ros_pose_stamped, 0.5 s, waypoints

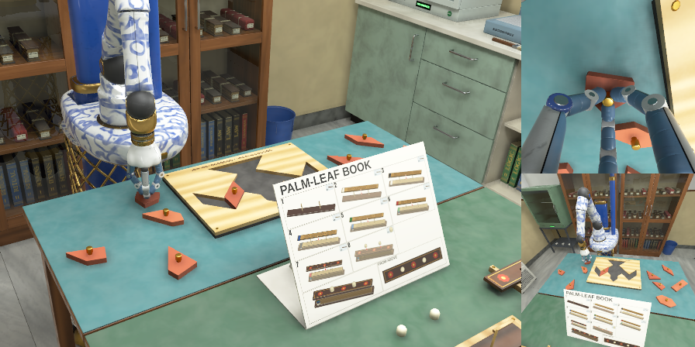R 374 -59 31, 0 0 -100, 79 62 1, 9, tips 0 -12 146, 10 6 146, -12 7 146. Base. Camera 1629 -527 849, -72 48 -50, 53 85 4
pose: {position: {x: 0.3743, y: -0.0590, z: 0.0306}, orientation: {x: 0.438, y: 0.899, z: 0.003, w: 0.001}}
gripper: {position: 0.0088}
thumb: {thumb_x: 0.0000, thumb_y: -0.0119, thumb_z: 0.1457}
index: {index_x: 0.0101, index_y: 0.0060, index_z: 0.1459}
middle: {middle_x: -0.0118, middle_y: 0.0069, middle_z: 0.1458}
base: {forward: 0.0000, left: 0.0000, turn_left: 0.000}

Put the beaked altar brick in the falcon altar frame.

pose: {position: {x: 0.3749, y: -0.0582, z: 0.0581}, orientation: {x: 0.438, y: 0.899, z: 0.003, w: 0.001}}
gripper: {position: 0.0000}
thumb: {thumb_x: 0.0000, thumb_y: -0.0002, thumb_z: 0.1390}
index: {index_x: -0.0061, index_y: -0.0030, index_z: 0.1355}
middle: {middle_x: 0.0044, middle_y: -0.0023, middle_z: 0.1359}
base: {forward: 0.0002, left: 0.0000, turn_left: 0.000}
